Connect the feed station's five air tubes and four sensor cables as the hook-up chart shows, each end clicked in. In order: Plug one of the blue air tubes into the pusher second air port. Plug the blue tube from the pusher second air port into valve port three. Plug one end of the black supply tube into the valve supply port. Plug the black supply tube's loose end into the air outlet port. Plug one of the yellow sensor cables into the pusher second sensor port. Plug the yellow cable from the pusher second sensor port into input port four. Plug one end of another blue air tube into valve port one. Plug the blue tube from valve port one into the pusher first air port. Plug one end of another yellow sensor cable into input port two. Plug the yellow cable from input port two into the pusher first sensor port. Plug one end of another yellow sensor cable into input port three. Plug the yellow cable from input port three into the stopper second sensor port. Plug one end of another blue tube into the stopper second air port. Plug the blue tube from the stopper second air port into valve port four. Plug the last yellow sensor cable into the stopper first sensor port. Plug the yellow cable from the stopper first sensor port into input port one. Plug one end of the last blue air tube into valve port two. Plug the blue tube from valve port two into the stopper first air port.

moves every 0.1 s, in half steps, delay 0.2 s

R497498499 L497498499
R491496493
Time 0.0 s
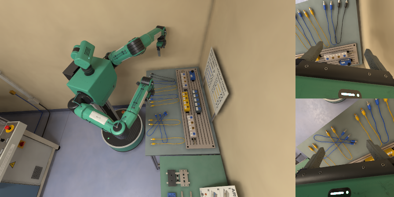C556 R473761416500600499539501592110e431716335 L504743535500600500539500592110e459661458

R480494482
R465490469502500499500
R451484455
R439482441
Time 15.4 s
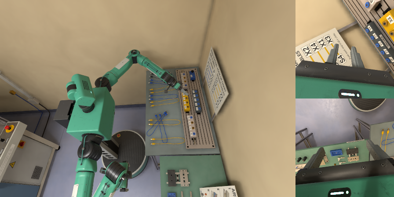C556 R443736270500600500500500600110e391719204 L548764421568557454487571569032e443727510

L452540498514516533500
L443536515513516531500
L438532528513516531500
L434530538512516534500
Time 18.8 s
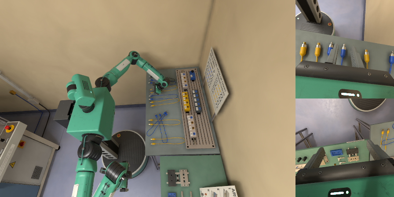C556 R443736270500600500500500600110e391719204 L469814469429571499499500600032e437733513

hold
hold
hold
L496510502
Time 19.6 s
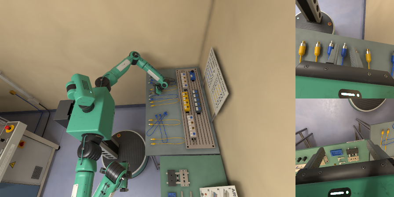C556 R443736270500600500500500600110e390719204 L469817468429571499499500600029e439733513

L496522502
L498520501
L497518499
L497510499
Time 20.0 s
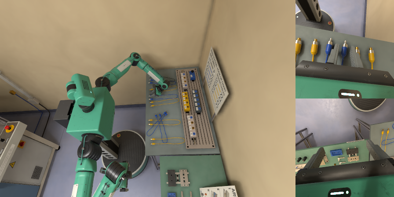C556 R443736270500600500500500600110e390719204 L469822469429570498498500600029e439736512

hold
hold
L498498501500500500471
hold
hold
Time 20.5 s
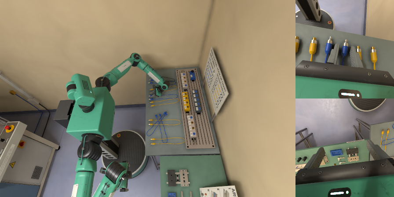C556 R443736270500600500500500600110e390719204 L469824468429571498498500600029e440737511

hold
L500490500501500497500
L502476499
L508458499500500494500
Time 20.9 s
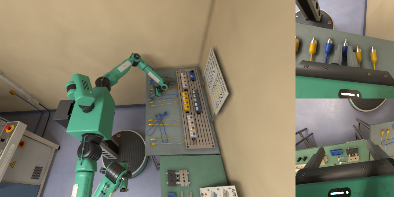C556 R443736270500600500500500600110e390719204 L469824468429570498498500600013e440737511

L517442499499500487500
L529434497500498478500e483462516
L540436497500498470500
L548440495503498464500
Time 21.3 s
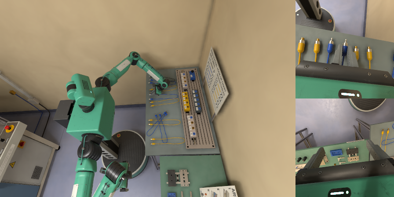C556 R443736270500600500500500600110e390719204 L471816468433574499498500600013e437733513

L552444496502498462500
L554450495500498463500
L559456495500500463500
L565462495502500462500
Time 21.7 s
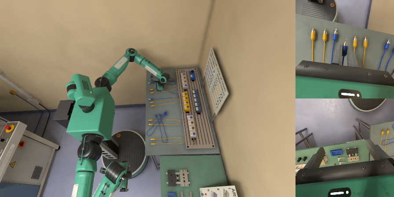C556 R443736270500600500500500600110e391719204 L481803467453588499497500600013e433726517

L570470493501498461500
L574476491501498461500e506488500
L577478492502498462500e509488496
L578480494502498462500e511494495
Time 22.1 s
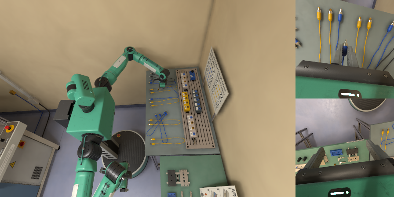C556 R443736270500600500500500600110e391719204 L497795466482598499496500600013e431723518

L579480493501500461500e512494493
L579480493503500460500e513500495
L579482493504498462500e516502491
L579484493502498462500e518502491
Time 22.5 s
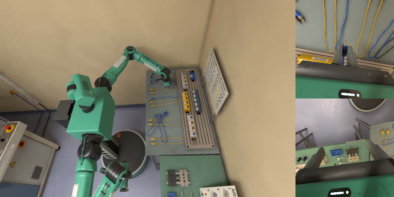C556 R443736270500600500500500600110e391719204 L512791464506600500495500600013e433721517

L579482493501498461500
L579482498501498461500
L580484504504500462500
L579492524504500462500
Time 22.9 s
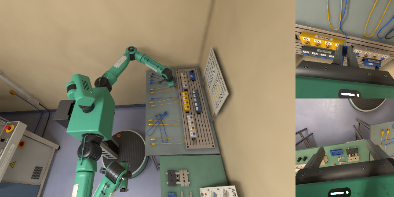C556 R443736270500600500500500600110e391719204 L529788463533594502494500600013e436722515

L576504553503498464500
L568516576500498470500e496518502
L557524585501498476500e494514502
L544532579502500480500
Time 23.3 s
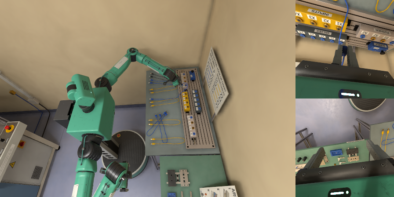C556 R443736270500600500500500600110e391719204 L547786468557582504493500600013e437725514

L530542561503500486500
L518542543501498491500
L510536524500498496500
L503522512
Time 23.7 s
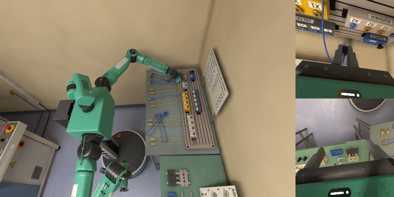C556 R443736270500600500500500600110e390719204 L557793483568573505493500600013e436728515

hold
L496500502
hold
L498498501499500498500
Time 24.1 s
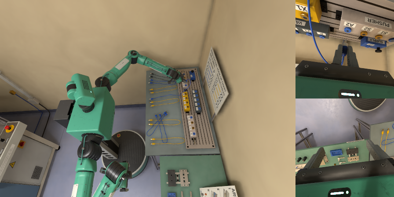C556 R443736270500600500500500600110e390719204 L559798486570571506492500600013e437731514

L498498501
hold
hold
hold
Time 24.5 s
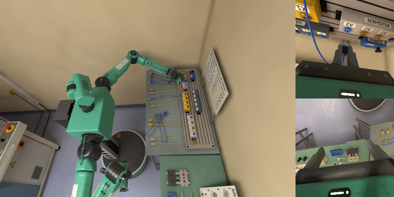C556 R443736270500600500500500600110e390719204 L559798487570571506492500600013e437731514

hold
hold
hold
hold
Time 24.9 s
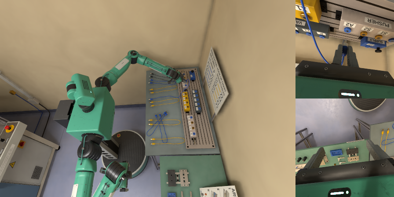C556 R443736270500600500500500600110e390719204 L559798487570571505492500600013e437731514

hold
hold
hold
hold
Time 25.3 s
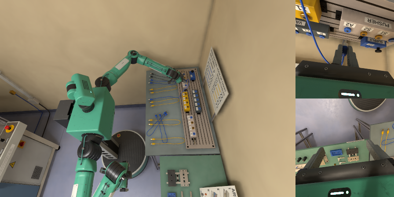C556 R443736270500600500500500600110e390719204 L559798487570571505492500600013e437731514

hold
hold
hold
hold
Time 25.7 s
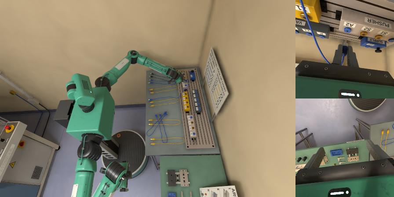C556 R443736270500600500500500600110e390719204 L559798487570571505492500600013e437731514

hold
hold
hold
hold
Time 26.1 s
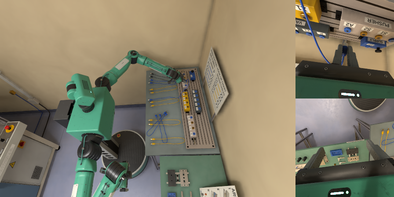C556 R443736270500600500500500600110e390719204 L559798487570571505492500600013e437731514

hold
hold
L498500501
L498506501
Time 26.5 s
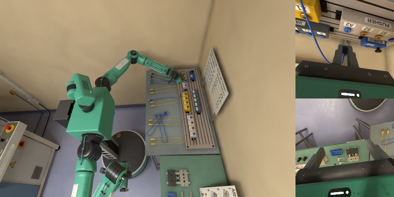C556 R443736270500600500500500600110e390719204 L559798487570571505492500600013e437731514

L497508499501500497500
L496510500
L496510502499500498500
L496510502499500498500
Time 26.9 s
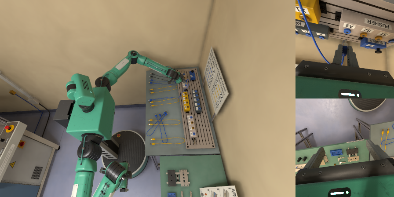C556 R443736270500600500500500600110e390719204 L559800486571570506492500600013e437732514

L498508501
L498508501501500497500
L498508501
L496510500499500498500
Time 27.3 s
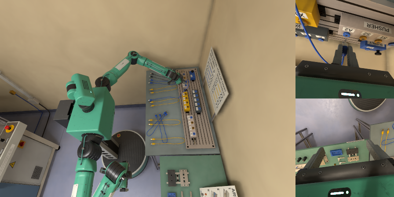C556 R443736270500600500500500600110e390719204 L558802487571570506492500600013e436733514

L496508500
L496506500
L500504500
L503504501
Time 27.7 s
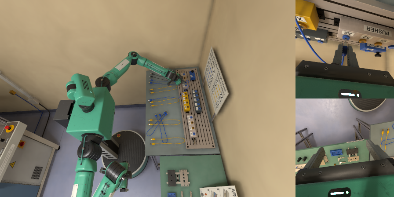C556 R443736270500600500500500600110e390719204 L558804487572569506492500600013e436735514

L504502500
L499502498
L496504500
L496508500
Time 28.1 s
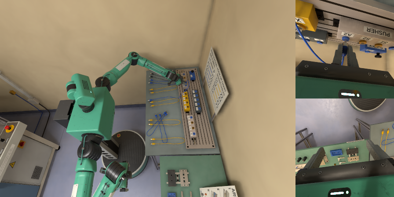C556 R443736270500600500500500600110e390719204 L559805487572569506492500600013e437735513

L497512499e509498496
L497514499
L498516501
L498518501
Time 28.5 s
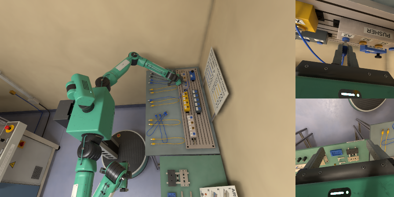C556 R443736270500600500500500600110e391719204 L559806487573568506492501600013e437735513

L496522502
L498526501
L498528501
L498528501
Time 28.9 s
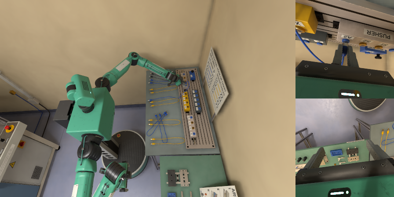C556 R443736270500600500500500600110e391720204 L559807487574568506492500600013e437736513

L496530500
L496534500
L496540500
L496544500
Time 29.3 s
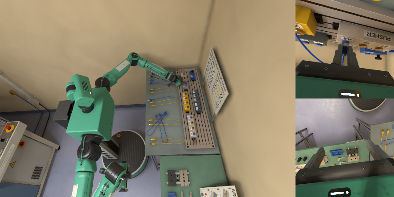C556 R443736270500600500500500600110e391720204 L559808487574567506492500600013e438737513

L496548500
L502502504500500500500
hold
hold
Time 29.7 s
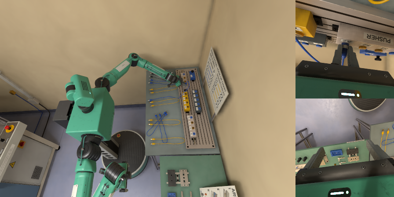C556 R443736270500600500500500600110e391720204 L559810487575566506491500600013e438738513

hold
hold
R498500501
hold
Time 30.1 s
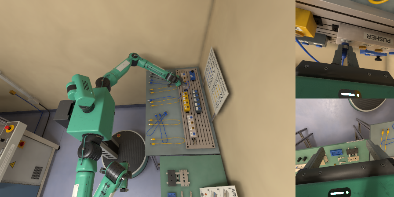C556 R443736270500600500500500600110e391720204 L559810487574567506492500600014e437738513

L503494503
L503492503
hold
L503494503
L503496503
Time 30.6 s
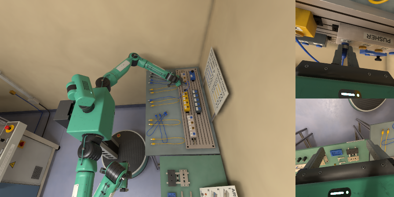C556 R443736270500600500500500600110e391720204 L559810487574567506492501600014e437737513

hold
hold
L498498501500500500500
hold
hold
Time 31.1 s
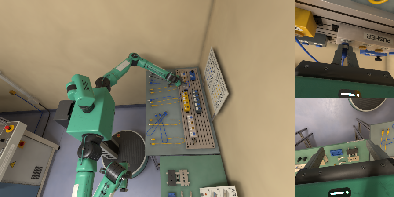C556 R443736270500600500500500600110e391720204 L559810487574567506492501600014e437738513

hold
L500498500500500500518
L501498502
L501494502501498497500
L489484500
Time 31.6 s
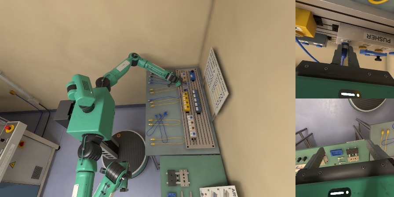C556 R443736270500600500500500600110e391720204 L559810487574567506492501600032e437737513

L475472497500500500500
L460454497500500504500
L449440497500500506500
L439428495500500511500
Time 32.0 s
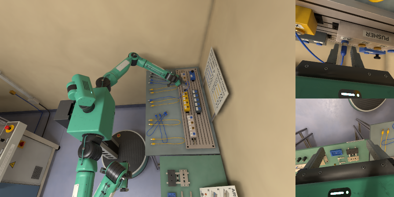C556 R444736270500600500500500600110e391720204 L557807487575566506491500600032e435737515

L432422491499500518500
L423430486496500528500
L421446481497500534500
L423468476496500538500e492470506
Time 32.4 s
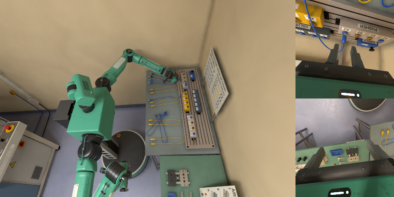C556 R443736270500600500500500600110e391720204 L545793486569572507491500600032e425729520

L427486474497500540500
L428498473497500540500
L430502473495500541500
L430502473496500543500
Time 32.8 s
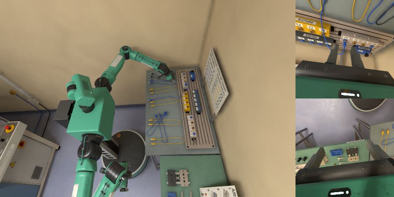C556 R443736270500600500500500600110e391720204 L529785481548587505491500600032e421723522

L430502473498500542500
L431502470497500540500
L431504470497500540500
L430506473495500541500
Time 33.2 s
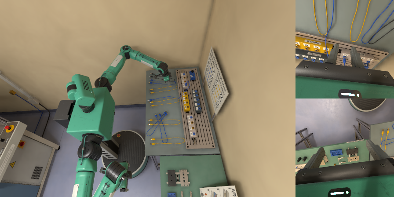C556 R443736270500600500500500600110e391720204 L515786476521598502491500600032e423722521

Re503500501 L430510473495500541500e524494490
L430518473497500540500
L429524471497500540500
L429534471495500541500
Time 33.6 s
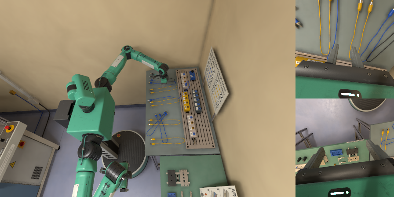C556 R443736270500600500500500600110e391720204 L499787469489599499491500600032e428721519

L430542473495500541500
L431546474497500540500
L430548473497500540500
L432550472496498538500
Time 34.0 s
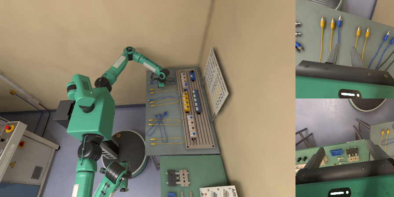C556 R443736270500600500500500600110e391720204 L486794464464593497492500600032e431724518

L437554474497500536500e529526481
L451558481498500527500e525524483
L467556488499500518500
L478546494498500512500
